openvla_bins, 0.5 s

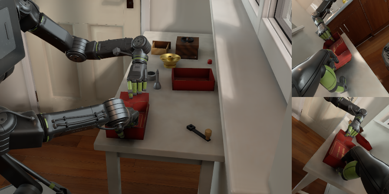R -77 120 1076, 4 76 65, 14 -65 74, 0, tips 15 41 122, 16 57 124, 7 45 63, -10 43 56, -22 42 51. L -51 4 1299, -3 96 28, 12 -27 95, 28, tips 16 -18 107, 16 -76 107, 6 -44 74, -10 -40 66, -21 -39 60. Base. Camera 663, 0 -87 -50

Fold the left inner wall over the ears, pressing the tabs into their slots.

127 135 132 128 128 128 0 128 128 128 128 128 128 128 128 128 128 128 128 128 128 128 126 134 120 130 125 127 74 128 128 128 128 128 128 128 128 128 128 128 128 128 128 128 128 128 128
